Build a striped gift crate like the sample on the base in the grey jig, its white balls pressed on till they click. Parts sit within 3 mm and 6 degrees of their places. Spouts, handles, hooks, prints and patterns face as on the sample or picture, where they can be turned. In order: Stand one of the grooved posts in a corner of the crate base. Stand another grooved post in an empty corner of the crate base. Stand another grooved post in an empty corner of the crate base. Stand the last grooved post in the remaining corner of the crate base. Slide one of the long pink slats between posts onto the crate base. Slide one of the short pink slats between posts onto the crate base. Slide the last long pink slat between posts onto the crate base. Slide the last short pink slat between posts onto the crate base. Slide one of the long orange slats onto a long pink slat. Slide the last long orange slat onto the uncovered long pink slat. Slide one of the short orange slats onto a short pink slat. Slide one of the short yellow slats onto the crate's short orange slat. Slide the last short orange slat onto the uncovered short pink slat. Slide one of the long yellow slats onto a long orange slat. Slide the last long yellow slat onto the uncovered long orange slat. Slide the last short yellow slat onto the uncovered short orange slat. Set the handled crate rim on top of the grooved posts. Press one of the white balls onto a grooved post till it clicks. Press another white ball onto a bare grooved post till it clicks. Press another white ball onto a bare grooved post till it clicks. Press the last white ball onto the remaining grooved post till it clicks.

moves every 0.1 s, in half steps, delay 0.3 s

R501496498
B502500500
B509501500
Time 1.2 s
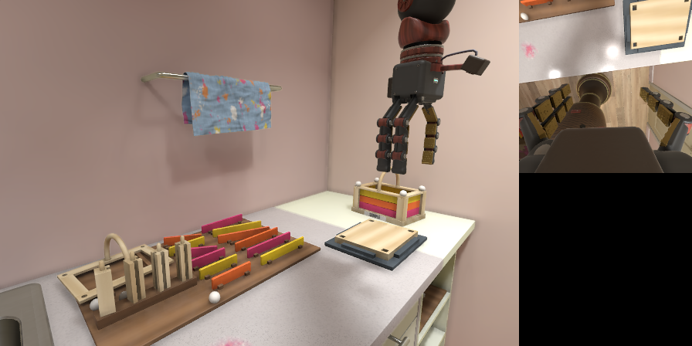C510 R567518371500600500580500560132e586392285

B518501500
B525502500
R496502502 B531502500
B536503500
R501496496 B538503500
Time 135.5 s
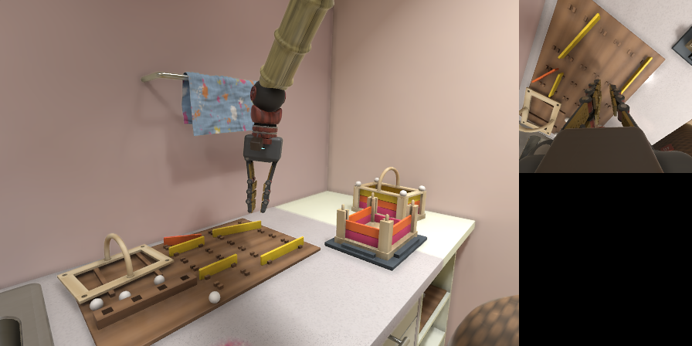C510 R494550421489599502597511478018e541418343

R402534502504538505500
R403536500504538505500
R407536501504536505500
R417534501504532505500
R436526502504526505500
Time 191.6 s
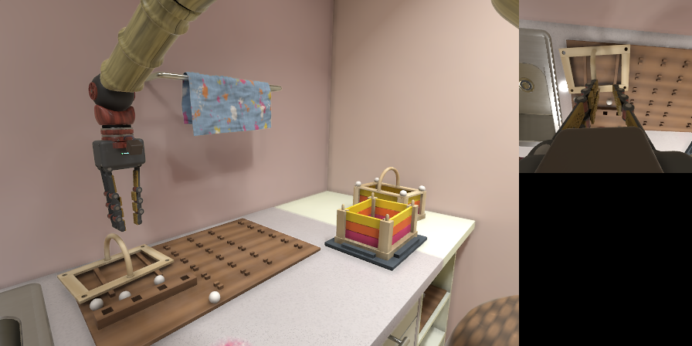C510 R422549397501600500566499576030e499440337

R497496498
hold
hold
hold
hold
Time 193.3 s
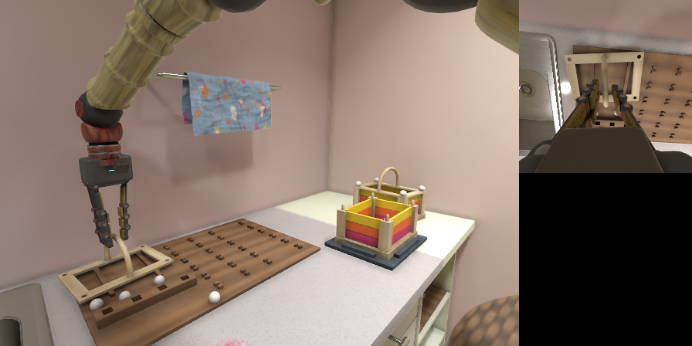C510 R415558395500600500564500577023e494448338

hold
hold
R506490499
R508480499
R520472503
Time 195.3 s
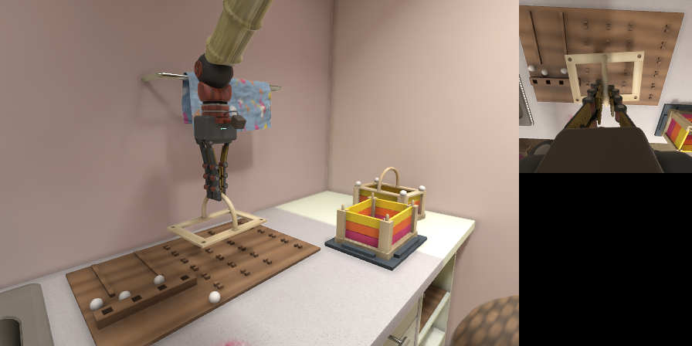C510 R475536410499600501568501573011e530416335

R611474525
R611474525
R611474525501502498500
R613476526501504498500
R611478525
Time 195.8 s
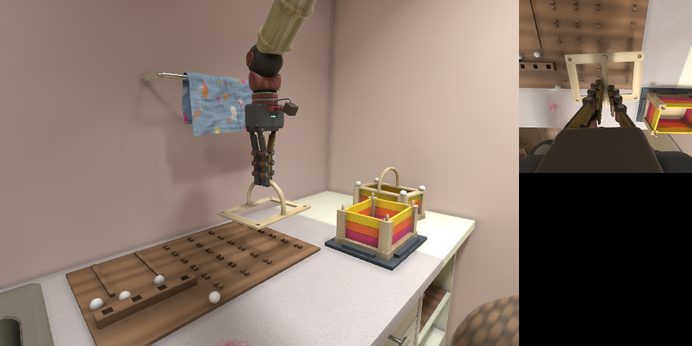C510 R504530416499600500570500572011e544410334

R611480525
R611482525501502498500
R611484525501504498500
R611484525
R611488525500504497500
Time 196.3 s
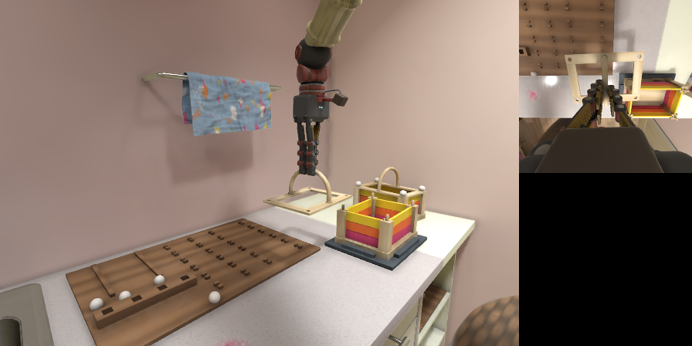C510 R533525424499600501571500571011e557406334

R611494522
R611500522501502498500
R603508522501502498500
R593514519501502498500
R572520514501502498500
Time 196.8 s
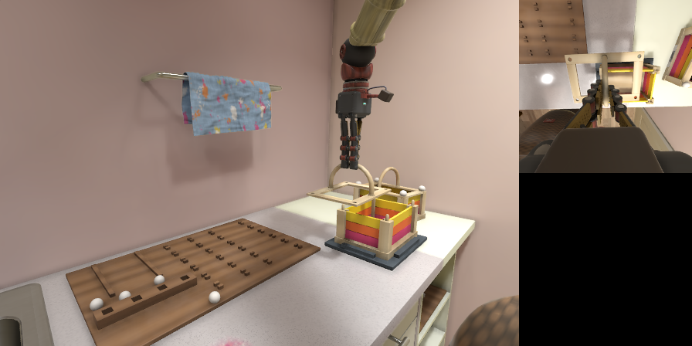C510 R560523430500600500573500568011e568406336

R544518508
R520512503
R508506499
R502502497
hold
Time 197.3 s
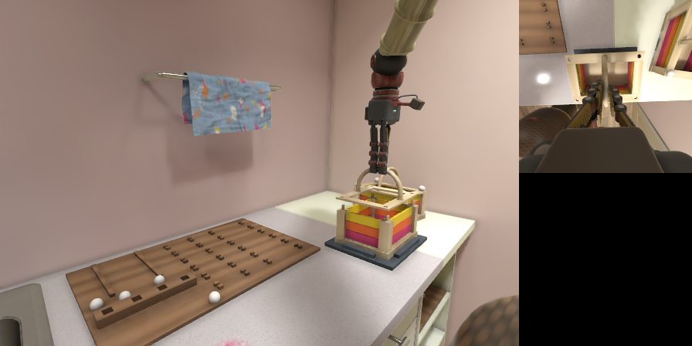C510 R582528436499600501574500567011e576410341

hold
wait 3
R501496496
hold
hold
hold
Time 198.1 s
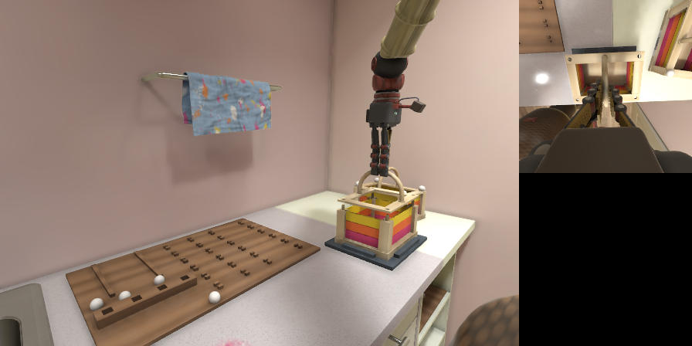C510 R583529436500600501574499567011e577410342

hold
R498500496500502500500
R499504494
R499508494
R499508494500500500500
R499508494
R500504497
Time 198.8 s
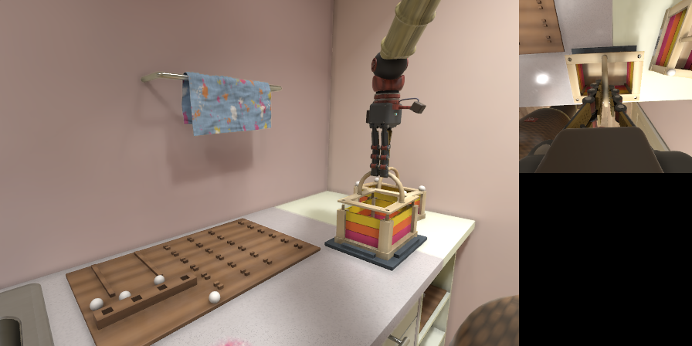C510 R583530435500600501575500567011e577410342

R500500497
hold
hold
R500498497
R500504497
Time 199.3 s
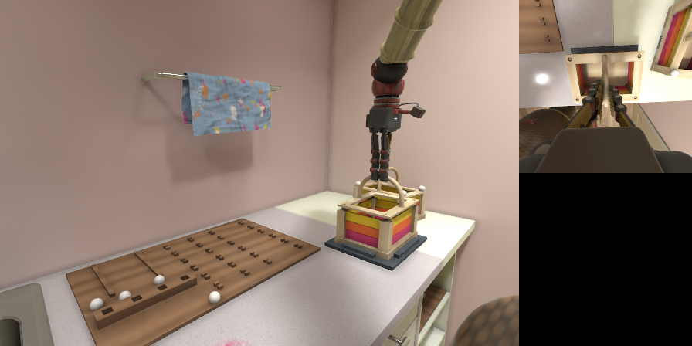C510 R583532435500600501574500567011e577411343

R501508496500500500515
R499510494
R499506494
hold
R500496497
hold
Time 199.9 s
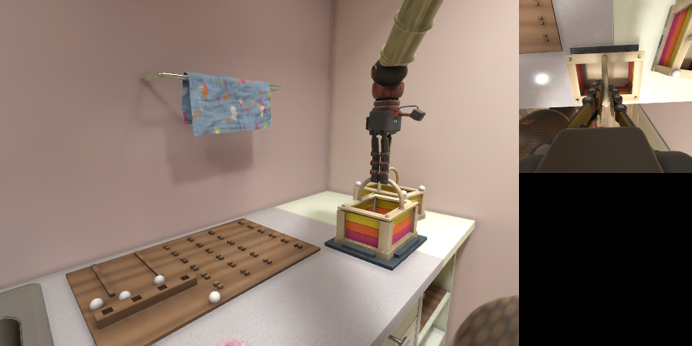C510 R583534435500600501575500567011e577412344

hold
R500490497
R500476497
R496456495
R493438492
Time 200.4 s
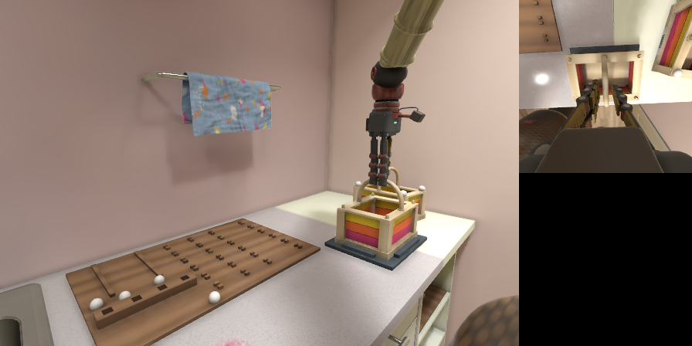C510 R583535435500600501575500567026e577412344

R478434483500502500508
R455444469500504500500
R433460456500506500500
R416476445498508499500
R408494439497508500500
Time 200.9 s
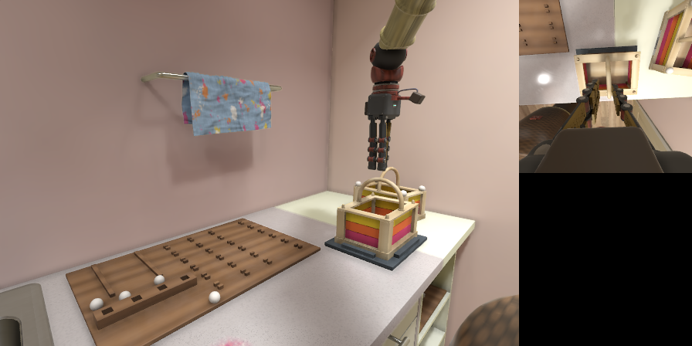C510 R580523433500600501575500566026e576408339

R408508439499508502500
R410518441499508502500
R410522441499508502500
R410530441499508502500
R411534442502508501500
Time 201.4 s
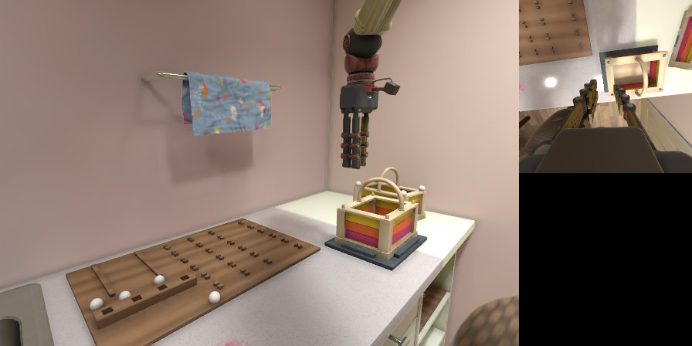C510 R560520420501600500579499561034e568402328

R413538443500508503500
R414540441499508502500
R414542444499508502500
R416544445499508502500
R418546446499508502500
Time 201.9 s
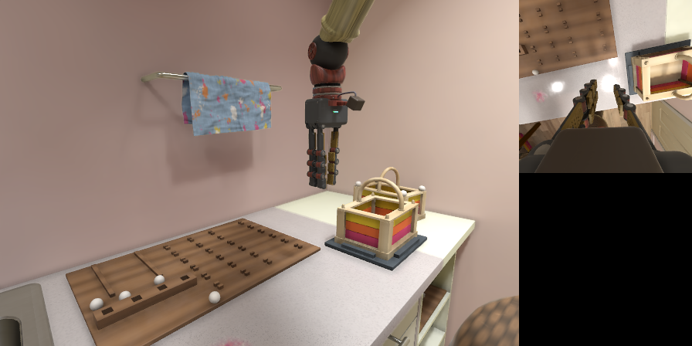C510 R534530404501600501584499554034e560401322

R419550445499508502500
R419552445500508503500
R419552448500506503500
R421554449500506503500
R421556449499508502500
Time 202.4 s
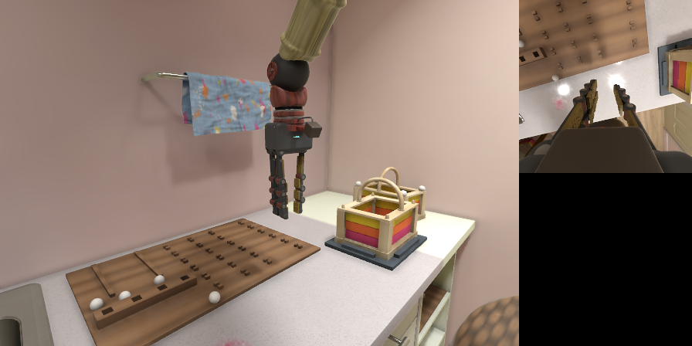C510 R512543390501600500588499548034e550404321

R423556450499508502500
R423556450499508504500
R429554452499506504500
R437548458500506503500
R451538469
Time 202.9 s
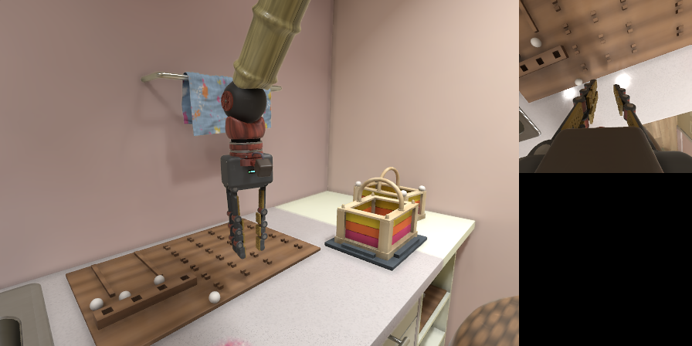C510 R490558377502600500591499542034e537410323

R468526479499502502500
R484512488
R495506494
R498500499500502503500
hold
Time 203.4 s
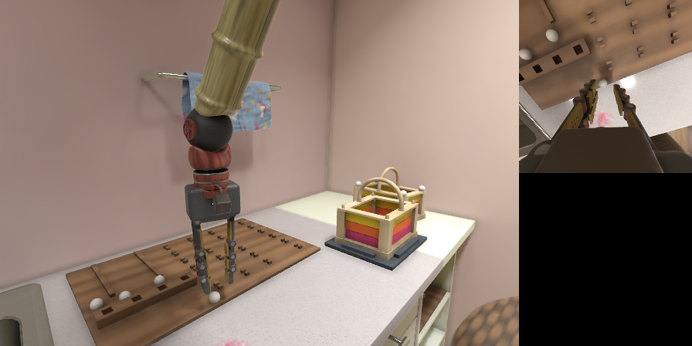C510 R476568368501600500592499538034e525417323

hold
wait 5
R503500500
R500506503
R499516504500498500500
R500526503
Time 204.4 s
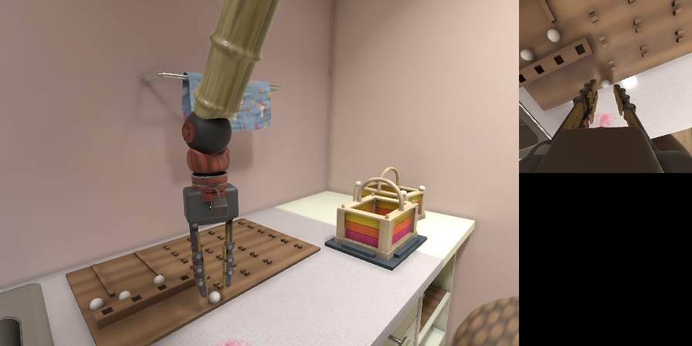C510 R476569368500600500593500537034e524418323

R502528501500500500476
R503522500
R503512500
R504504498
hold
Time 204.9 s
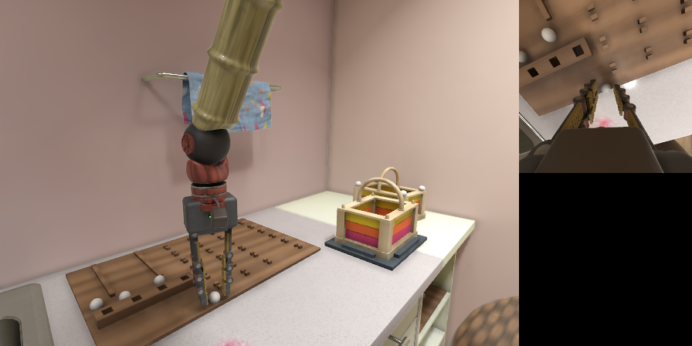C510 R475575368500600500593500538034e522421326

hold
hold
hold
hold
hold
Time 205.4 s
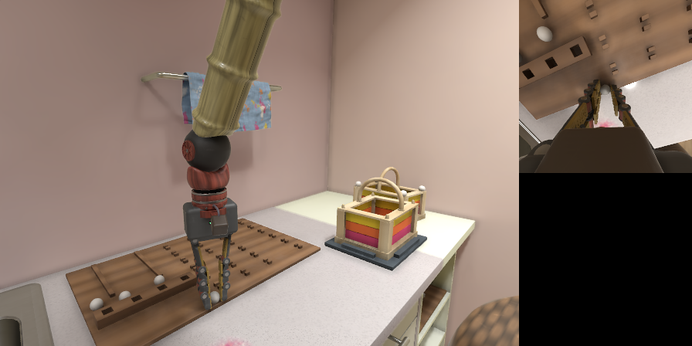C510 R475577368500600500593500538020e521423327

R503482500
R504464501
R514436505
R527420510500502500500
R545408523500506500500
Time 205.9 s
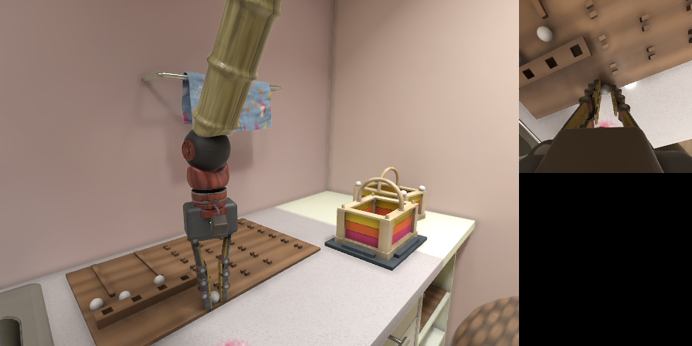C510 R475577368500600500593500538019e521422326

R562412531498508499500
R573420539498508499500
R581428542498508499500
R585434546500510500500
R590438547501510498500
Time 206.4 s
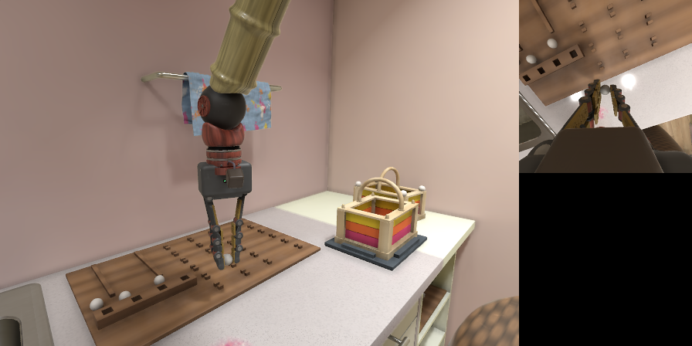C510 R483556372500600500594500535019e534411321

R594444547501510498500
R594450547500510497500
R596452549500510497500
R596454551500510497500
R599458551501512498500
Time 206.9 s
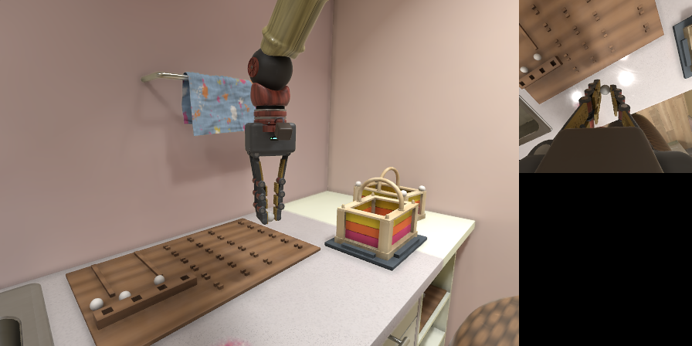C510 R505540384499600500596501527019e549402317

R599462551501512498500
R599466551501512498500
R600468549500510497500
R601472552500510497500
R602476553501512498500
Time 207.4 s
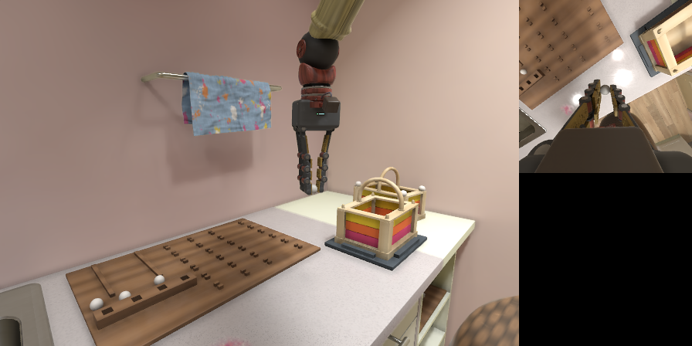C510 R527530396499600500598501518019e560399317

R604480552501512498500
R602484551501512498500
R602488551501512498500
R601494552501512498500
R602500551501510498500
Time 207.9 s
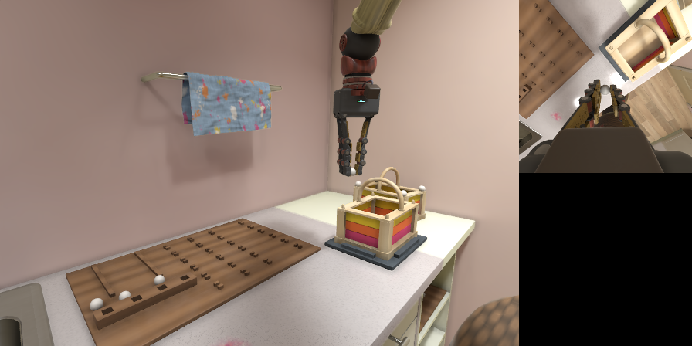C510 R556523411498600499600502507019e568400322

R602506551501510498500
R599516551501512498500
R596526549501512498500
R591542545501510498500
R585554540501510498500
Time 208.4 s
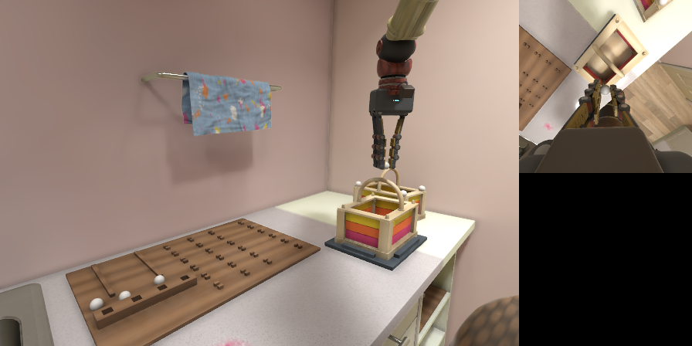C510 R582522425498600499600502497019e577404333

R568564533502508497500
R551564523502506497500
R530552513
R515534504
R504516501
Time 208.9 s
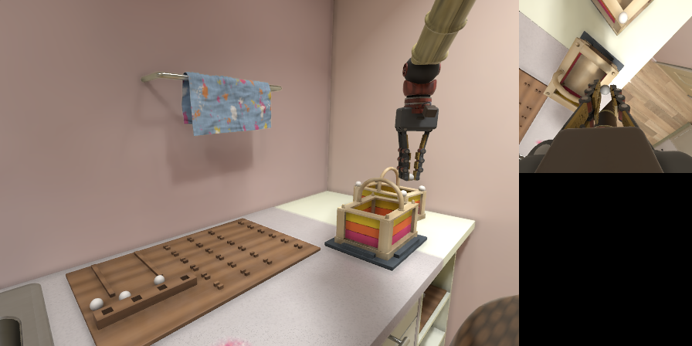C510 R603532436498600499599502488019e587415347

R501506498
hold
R501500498
hold
hold
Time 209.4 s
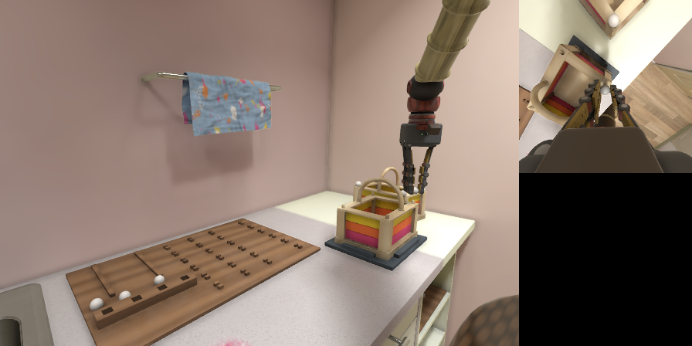C510 R609543439499600500599501487019e590420351

hold
hold
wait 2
R498502496500502500500
R498508496
R496516495
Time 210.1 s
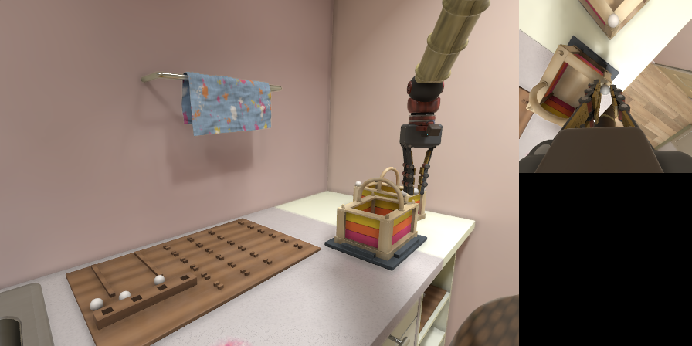C510 R610543440499600500599501487019e590420352

R498520496
R498518496
R500512497
hold
R499500494
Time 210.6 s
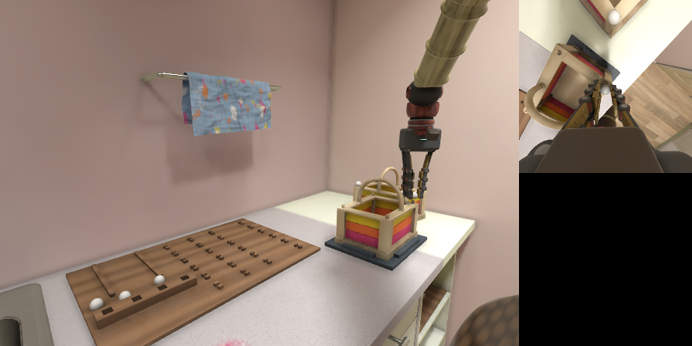C510 R609547439499600499599501486019e590421353

hold
hold
hold
hold
R498504496
R499512494
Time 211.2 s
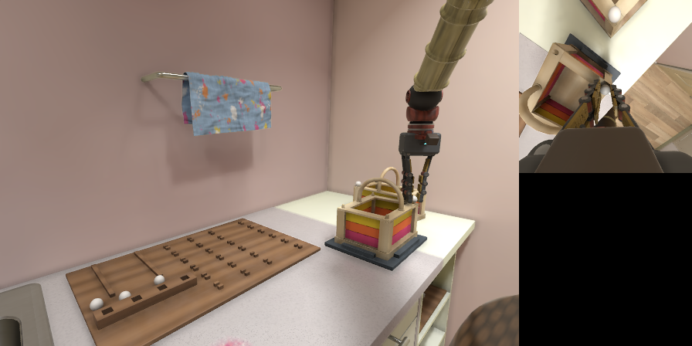C510 R609549439499600500599501486019e590422353

R500520493497500500500
R499524492
R500534490496500502500
R500544487
R498550486494500501500
R498556483
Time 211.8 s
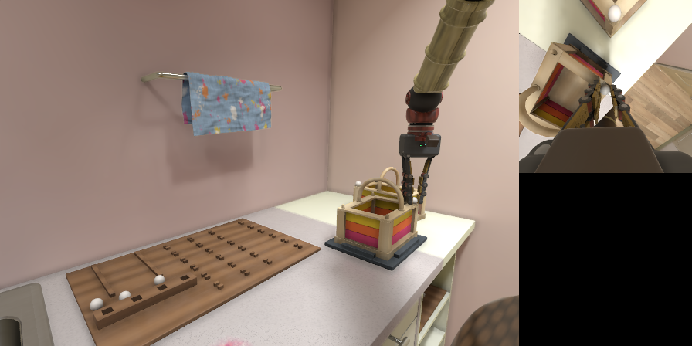C510 R609550439499600500599501486019e590423354

R498558483
R498556483
R496550485
R497540488494500501500
R496526489
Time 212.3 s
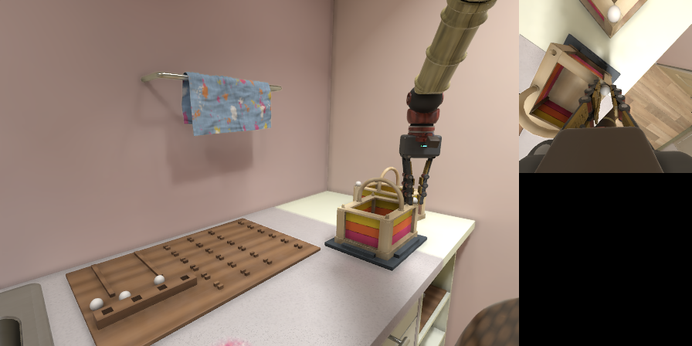C510 R610551439499600500599501486019e591425356

R496510492497500500511
R495500494
R496494495500500500500
R496492495
hold
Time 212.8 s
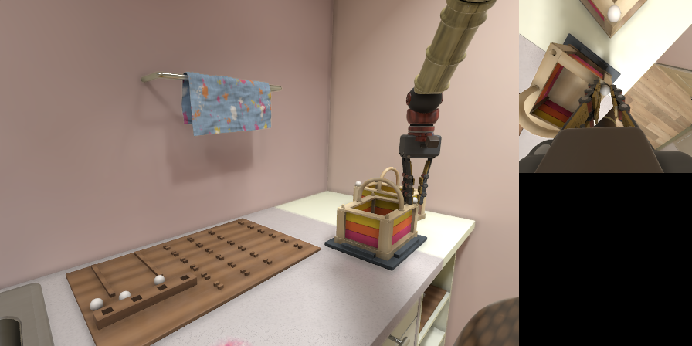C510 R610551439499600500599501486019e591424355

hold
hold
hold
hold
R500494497
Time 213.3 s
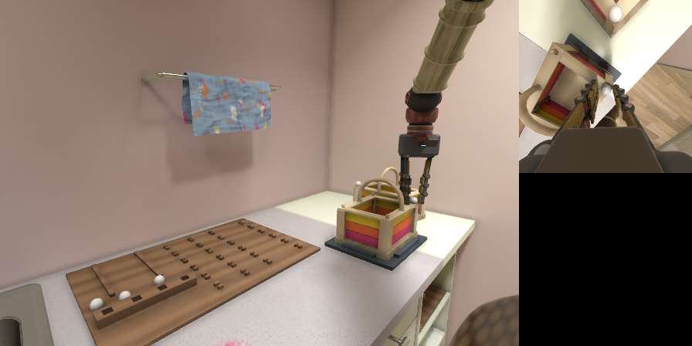C510 R609550439499600499599501486031e590423354

R500482497
R498462496
R492432494
R482410491500498500504
R459406485500496500500
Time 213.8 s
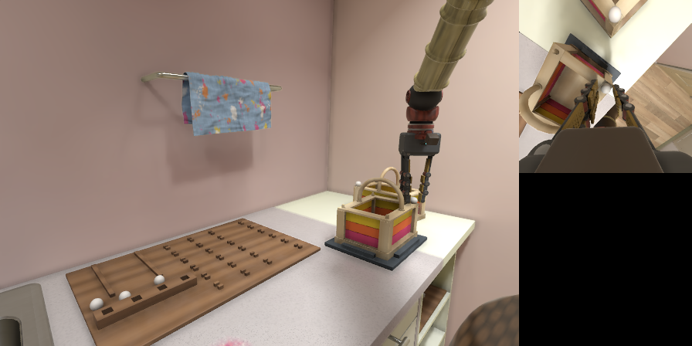C510 R609548439499600499599501486031e590422354

R436420475500492500500
R414442468500490500500
R401458466500488500500
R393478463498488499500
R391490462497486500500
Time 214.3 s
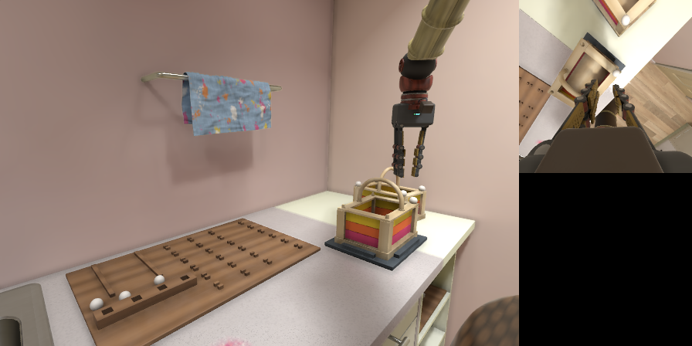C510 R599528436499600500599501490032e585412344

R391502459499486502500
R390508461500486503500
R390514461500488503500
R391518462499488502500
R393522460499486502500
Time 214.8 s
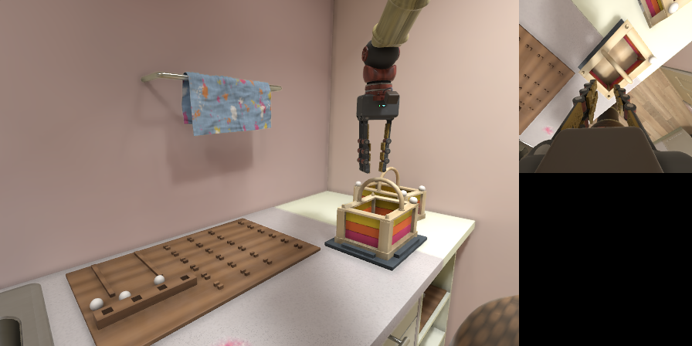C510 R571525426500600500600500502035e573406335

R391524462499486502500
R393524463500488503500
R394528461500488503500
R395530460502488501500
R394532461500486500500
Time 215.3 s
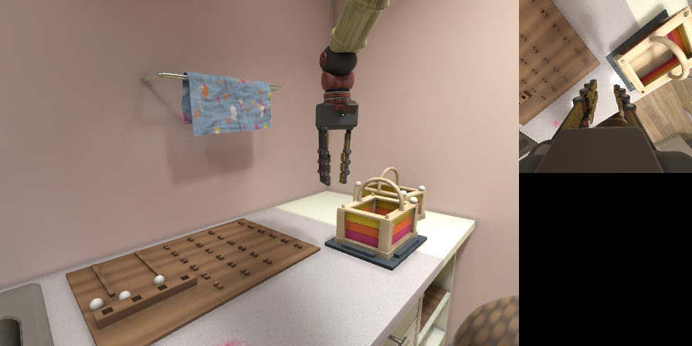C510 R545530418500600499599500513035e562405331

R396532463499486502500
R397534464500488503500
R397536464500488503500
R397536464500488503500
R399536465500488503500
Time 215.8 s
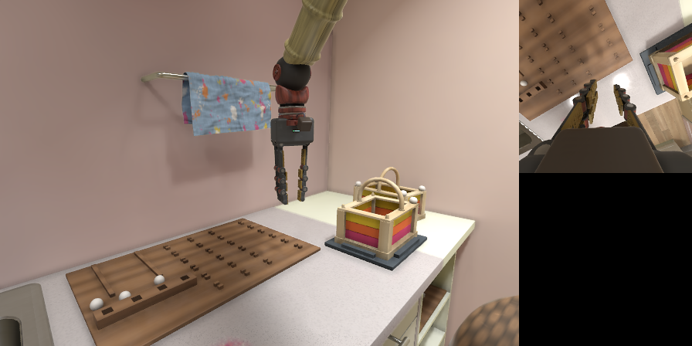C510 R517539408501600500597499524035e551407331

R399538465499488502500
R398540467499486502500
R398540467500486503500
R399540465500488503500
R402540465500488503500
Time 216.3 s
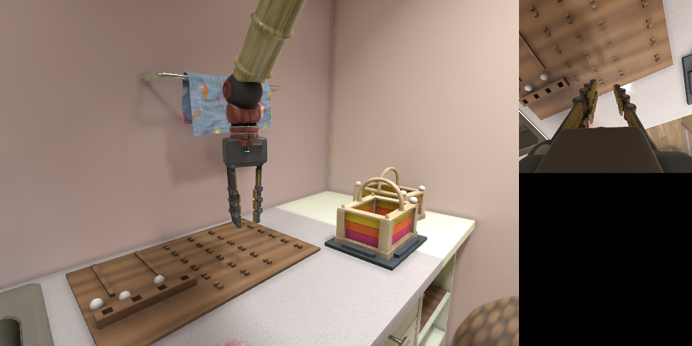C510 R490549399501600500594500535035e536413332

R401540466500488503500
R402540467500488503500
R410538471500488503500
R422534474500490503500
R444522481500492503500
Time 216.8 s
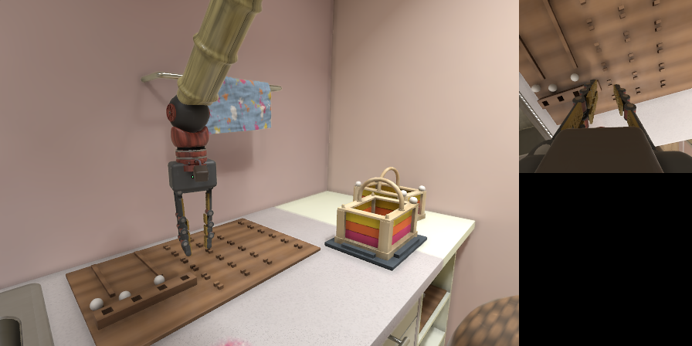C510 R460561389501600500589500546035e519423333

R467512488
R485502494500498503500
R494500498
hold
hold
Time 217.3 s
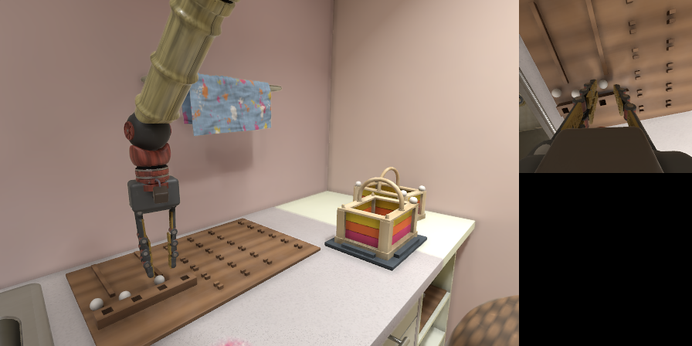C510 R444569384500600500585500552035e508432332

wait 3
R503496500
hold
hold
R503500500
R503506500500498500500
R502516497
R502528497
R504530498500500500475
